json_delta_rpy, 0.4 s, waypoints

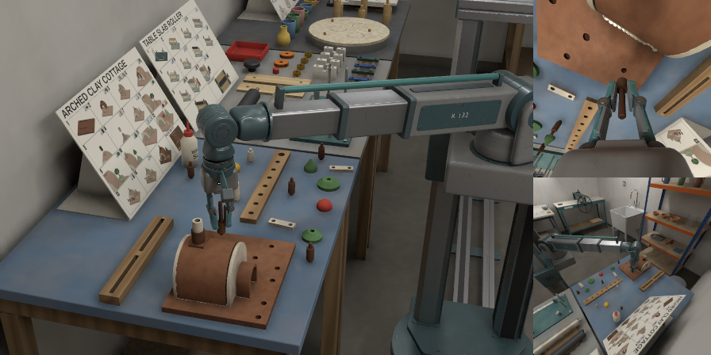R 486 -586 75, -1 0 -100, 52 -85 0, 16. Base. Camera 1691 -149 942, -83 -23 -51, -27 96 0

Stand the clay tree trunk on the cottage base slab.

{"arm": {"position": {"x": 4.8, "y": -0.5, "z": -11.9}, "rotation": {"roll": -0.1, "pitch": -0.2, "yaw": 0.0}, "grip": 0.00}}
